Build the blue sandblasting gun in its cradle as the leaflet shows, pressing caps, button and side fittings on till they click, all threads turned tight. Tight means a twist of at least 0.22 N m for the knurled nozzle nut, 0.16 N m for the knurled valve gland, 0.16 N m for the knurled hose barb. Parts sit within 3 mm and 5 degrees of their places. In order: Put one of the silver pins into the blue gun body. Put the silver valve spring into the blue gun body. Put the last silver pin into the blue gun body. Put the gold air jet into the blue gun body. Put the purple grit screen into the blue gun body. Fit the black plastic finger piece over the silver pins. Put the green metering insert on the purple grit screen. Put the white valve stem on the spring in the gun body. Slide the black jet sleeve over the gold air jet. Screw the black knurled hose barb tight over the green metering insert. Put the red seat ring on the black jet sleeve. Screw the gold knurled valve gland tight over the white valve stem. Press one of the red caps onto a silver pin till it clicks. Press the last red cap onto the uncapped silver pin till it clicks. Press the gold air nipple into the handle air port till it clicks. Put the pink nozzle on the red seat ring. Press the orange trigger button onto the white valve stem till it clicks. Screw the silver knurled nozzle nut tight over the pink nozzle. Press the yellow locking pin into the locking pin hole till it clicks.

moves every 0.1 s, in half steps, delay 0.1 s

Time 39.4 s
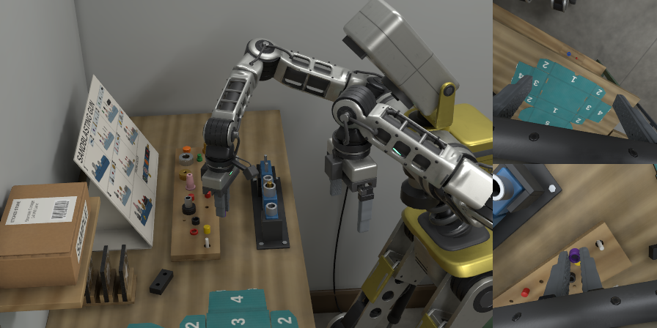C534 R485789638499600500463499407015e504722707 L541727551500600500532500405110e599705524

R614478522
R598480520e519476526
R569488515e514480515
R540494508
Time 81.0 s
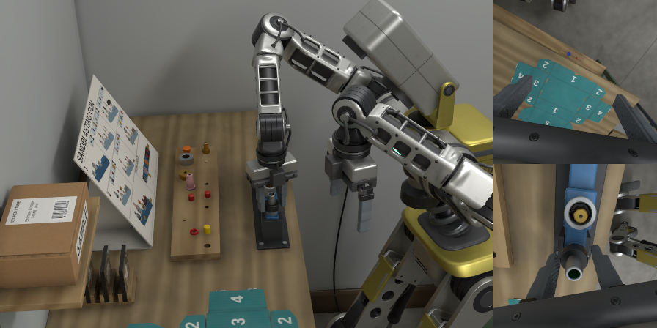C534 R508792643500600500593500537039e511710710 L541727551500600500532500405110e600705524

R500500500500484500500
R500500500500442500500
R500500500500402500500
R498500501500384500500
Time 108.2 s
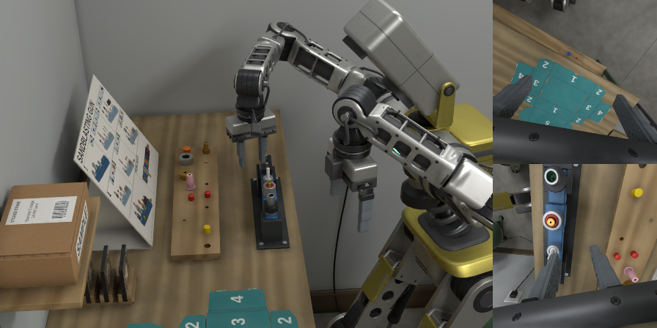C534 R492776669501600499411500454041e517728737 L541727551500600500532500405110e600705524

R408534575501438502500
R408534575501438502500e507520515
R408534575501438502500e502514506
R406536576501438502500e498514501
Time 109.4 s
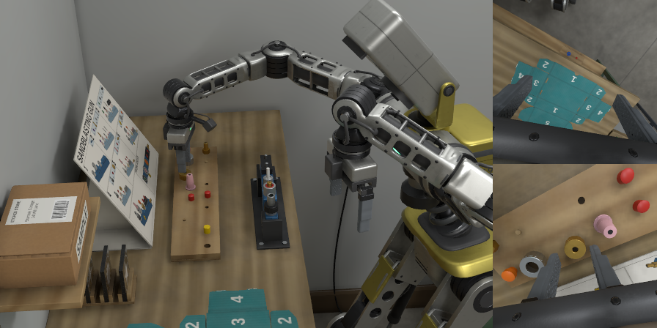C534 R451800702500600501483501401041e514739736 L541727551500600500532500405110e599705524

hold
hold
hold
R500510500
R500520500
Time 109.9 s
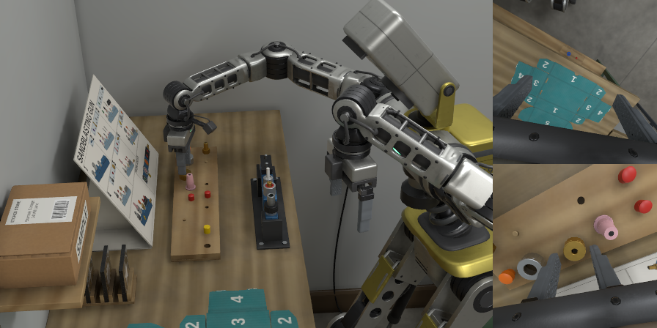C534 R451801702500600501483501401041e514740736 L541727551500600500532500405110e599705524

R503526501
R501524502
R500518500
R500510500
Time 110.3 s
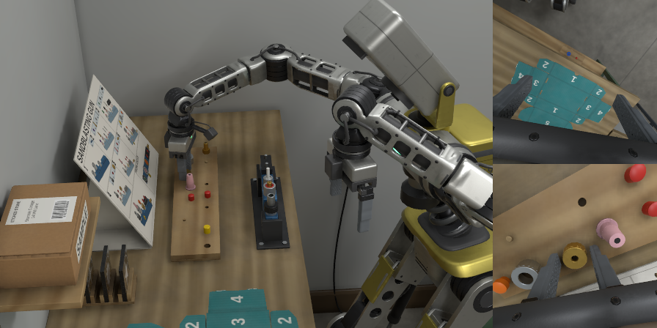C534 R451806702500600501483501401041e514742736 L541727551500600500532500405110e599705524

R500506500
R500502500500500500479
hold
hold
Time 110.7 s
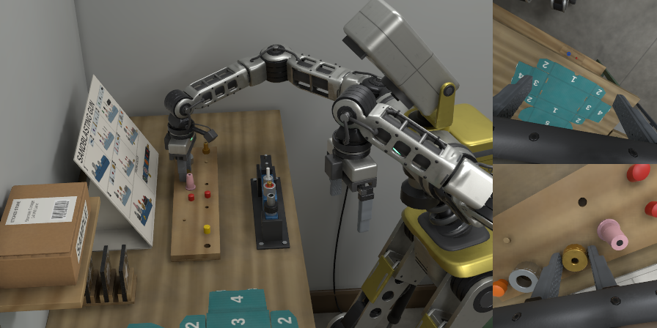C534 R451807702500600501483501401032e514742736 L541727551500600500532500405110e599705524

R500500500
R500498500
R500490500
R500480500
R502464499500498500500
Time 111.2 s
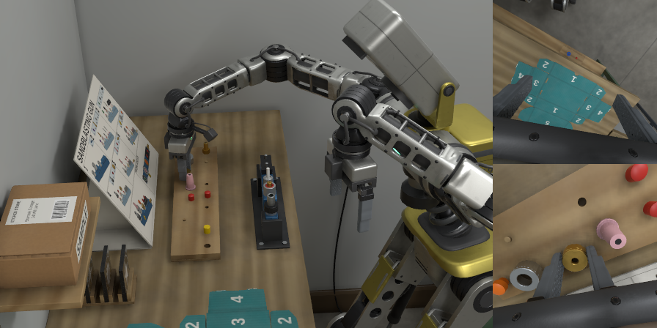C534 R451805702500600501483501401032e514741736 L541727551500600500532500405110e599705524

R507448496500494500500
R523438488500484500500
R543438478500472500500e519474519
R562450467500458500500
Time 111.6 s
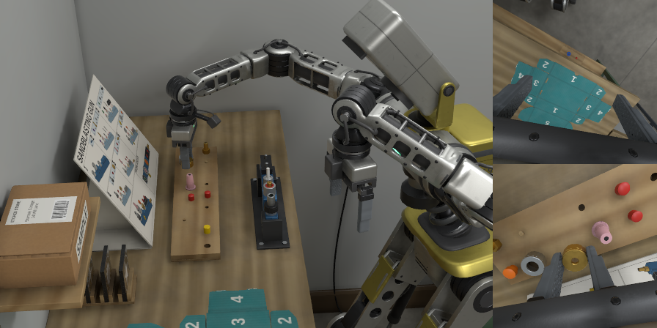C534 R456793700500600501495501400032e517737739 L541727551500600500532500405110e599705524

R577462458499446498500
R590472452499440498500
R595474449499436498500
R597476448499434498500
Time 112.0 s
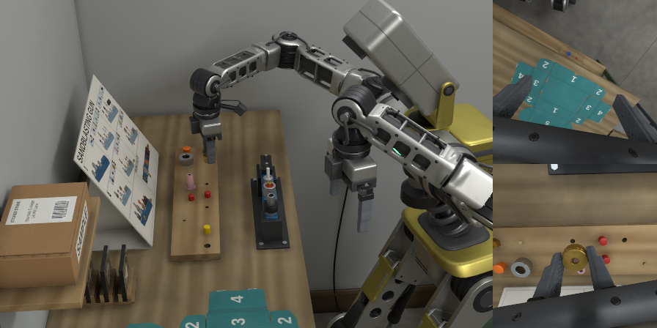C534 R472787692499600500531500405032e521736743 L541727551500600500532500405110e599705524

R596476446499434498500
R599476444502432499500
R599476444502432499500e497484495
R586478452499440498500e496478490
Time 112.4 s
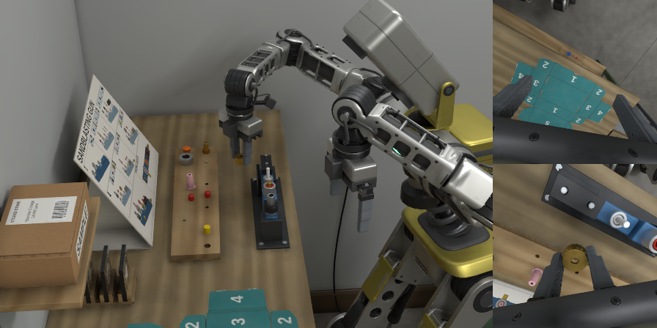C534 R492782680499600501572501431032e523735745 L541727551500600500532500405110e599705524

R567484464499454498500e494486490
R546490475499470498500e494490490
R526496486501482497500e493494493
R512498492499492498500
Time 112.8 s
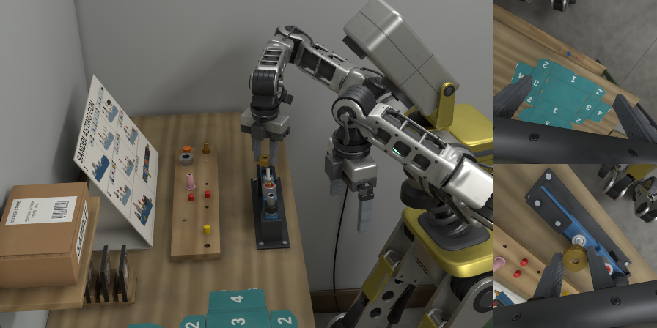C534 R506779673500600500590500456032e522732743 L541727551500600500532500405110e599705524

hold
R500500500500500500500
hold
hold
R500508500
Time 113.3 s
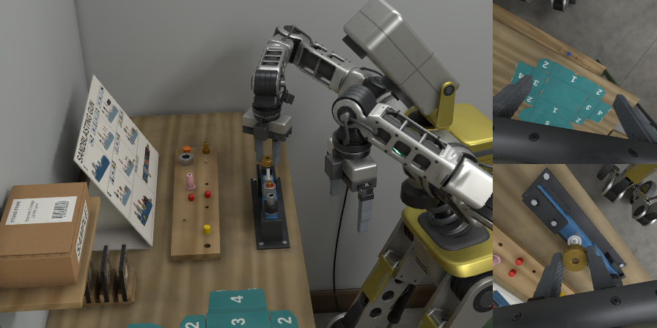C534 R506779673500600500590500457032e522732743 L541727551500600500532500405110e600705524

R501516502
R501520502
R501520502
R500520500
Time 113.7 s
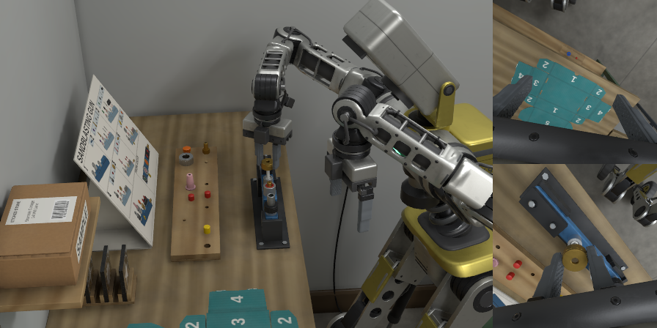C534 R506782673500600500590500457032e522733744 L541727551500600500532500405110e600705524

R500518500
R500516500
R500512500
hold
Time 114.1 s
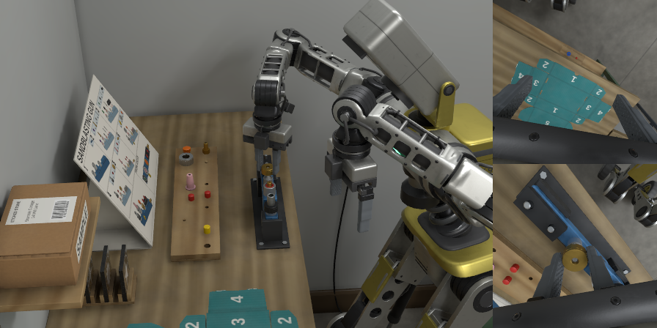C534 R506786673500600500590500457032e521734744 L541727551500600500532500405110e600705524

hold
hold
R500504500
R500510500
R500514500
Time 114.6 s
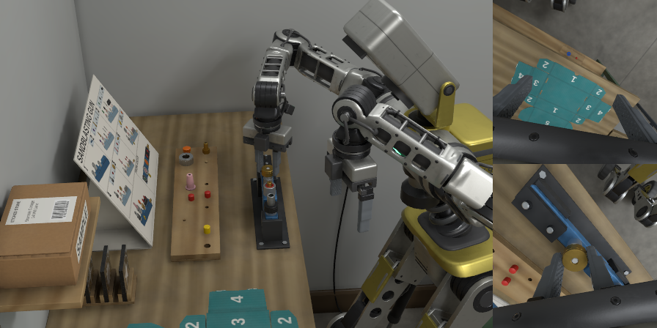C534 R506787673500600500590500457032e521735744 L541727551500600500532500405110e600705524

R500514500
R500514500
R500516500
hold
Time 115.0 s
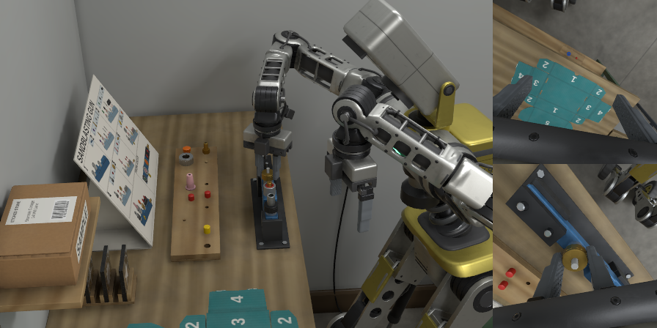C534 R506790673500600500590500457032e521736744 L541727551500600500532500405110e600705524

R500504500
hold
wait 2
R500502500
R500504500500508500500
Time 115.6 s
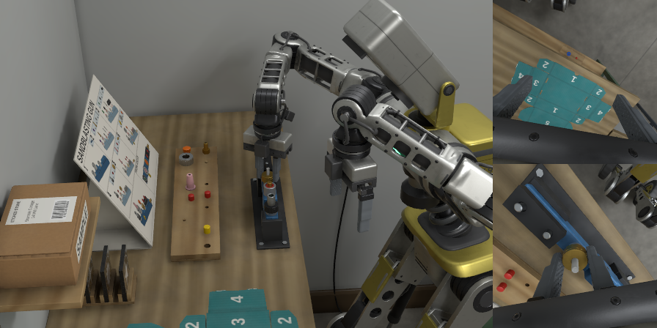C534 R506791673500600500590500457032e521736744 L541727551500600500532500405110e600705524

R500504500500548500500
R500504500500592500500e501498502
R500504500500616500500
R500504500499622498500
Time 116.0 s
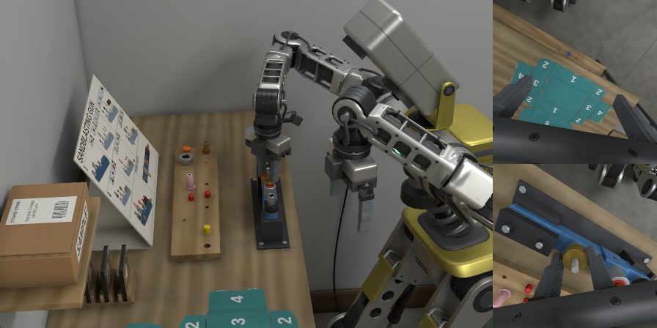C534 R506791673500600500563500423032e521736744 L541727551500600500532500405110e600705524

R498504501499622498500e502492499
R498504501500622500500
R498504501500622500500
R498504501500622500500
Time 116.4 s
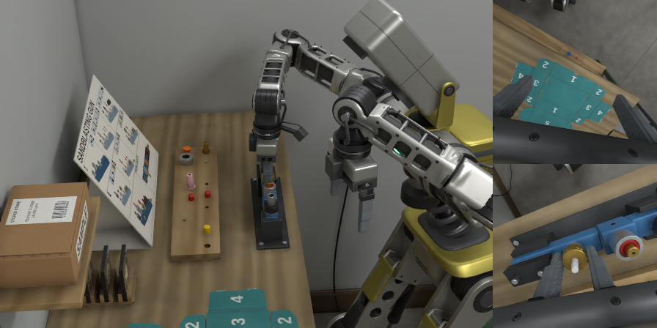C534 R506791673500600500470500405032e521735744 L541727551500600500532500405110e600705524

R498504501500622500500
R498504501498622501500e504494502
R499504503500624500500
R499504503500624500500
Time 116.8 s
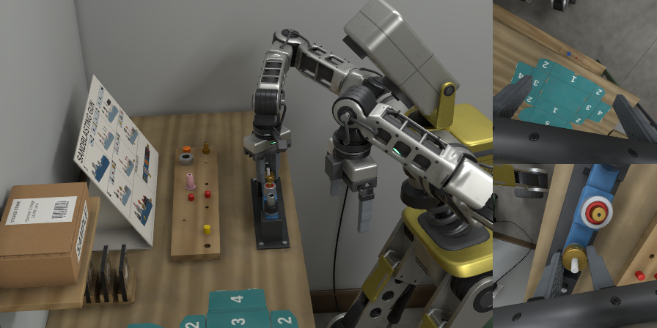C534 R506791673500600500412500452032e521734744 L541727551500600500532500405110e600705524

R499504503500622500500
R499504503500622500500e503494501
R501504502500622500500
R501504502500622500500
